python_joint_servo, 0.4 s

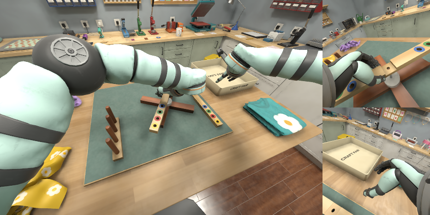R joints 107 79 -93 104 -149 98 -74, 608 -356 165, 45 12 -89, 26 -97 0, 59, tips 13 3 105, 20 75 105, 5 76 105. L joints 127 10 -107 70 -127 106 -52, 570 -67 113, 41 -14 -90, -33 -94 -1, 26, tips 13 -20 104, 20 -58 105, 5 -58 105. Torso joints 197. Base. Head -5 37. Camera 177 -9 456, 68 -6 -73, -8 -100 1
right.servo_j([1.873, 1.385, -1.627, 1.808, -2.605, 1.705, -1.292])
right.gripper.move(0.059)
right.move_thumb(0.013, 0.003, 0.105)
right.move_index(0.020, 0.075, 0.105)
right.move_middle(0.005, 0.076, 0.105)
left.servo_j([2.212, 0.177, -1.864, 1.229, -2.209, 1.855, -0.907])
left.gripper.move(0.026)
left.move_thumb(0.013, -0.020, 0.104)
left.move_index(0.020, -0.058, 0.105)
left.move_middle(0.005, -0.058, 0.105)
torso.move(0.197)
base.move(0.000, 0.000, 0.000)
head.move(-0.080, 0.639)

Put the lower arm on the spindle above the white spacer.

right.gripper.move(0.060)
right.move_index(0.020, 0.076, 0.105)
left.servo_j([2.178, 0.163, -1.874, 1.234, -2.228, 1.833, -0.864])
left.gripper.move(0.011)
left.move_thumb(0.017, -0.054, 0.089)
left.move_index(0.018, -0.038, 0.098)
left.move_middle(0.004, -0.041, 0.098)
head.move(-0.079, 0.637)
